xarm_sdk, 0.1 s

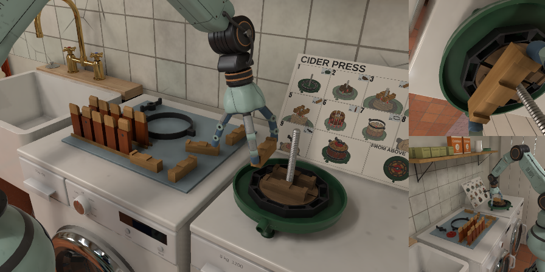R 476 -300 132, 1 -27 -96, 3 -96 27, 133, tips 0 -99 138, 55 30 149, -54 30 149. Base. Camera -176 -583 523, 75 48 -46, 54 -84 1
arm.set_servo_cartesian([476.0, -300.4, 132.1, 164.5, 0.2, 2.0])
arm.set_gripper_position(798)
arm.move_thumb(0.0, -99.2, 137.8)
arm.move_index(55.5, 30.0, 149.0)
arm.move_middle(-54.4, 29.5, 149.2)
base.move(0.0, 0.0, 0.0)

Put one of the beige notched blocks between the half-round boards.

arm.set_servo_cartesian([469.1, -330.9, 126.1, 163.8, 0.2, -0.5])
arm.set_gripper_position(707)
arm.move_thumb(0.0, -99.2, 137.9)
arm.move_index(47.6, 28.4, 149.9)
arm.move_middle(-46.6, 28.0, 150.0)
